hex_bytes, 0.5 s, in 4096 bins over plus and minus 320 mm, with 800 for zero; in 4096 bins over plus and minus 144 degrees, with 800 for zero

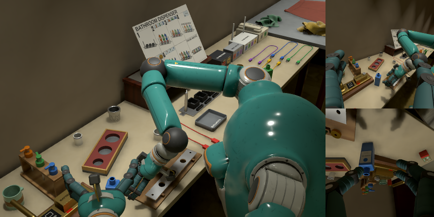R -95 823 834, -57 82 9, -15 0 -99, 61, tips 0 -40 145, 12 39 147, -12 39 147. L -133 547 600, -17 7 98, 98 -5 17, 126, tips 0 75 145, 12 -74 147, -12 -74 147. Base. Camera 969, 0 54 84, 100 0 0

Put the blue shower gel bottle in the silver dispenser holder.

78670E80B7F08057E7830800800800800800800800800800800800800800800800000800800800800800800800800800800800800
